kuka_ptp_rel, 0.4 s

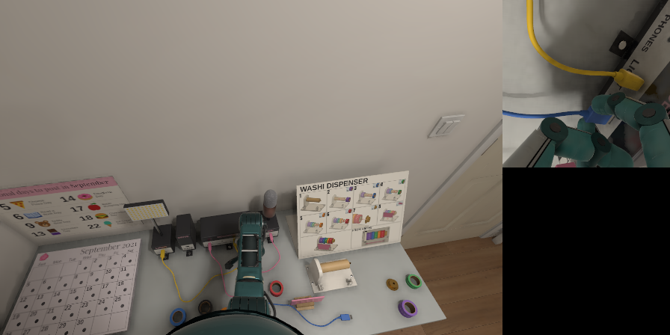R joints 12 17 68 -1 -97 -10, 504 -77 39, 46 0 -89, 89 -4 46, 25, tips 0 30 106, 13 8 152, -14 8 152. Torso joints 818. Base. Camera 108 -15 913, 67 -12 -74, -18 -98 0

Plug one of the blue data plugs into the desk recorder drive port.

PTP_REL {A1 -0.01, A2 0.20, A3 0.09, A4 0.00, A5 -0.30, A6 0.01}
GRIP(9.9)
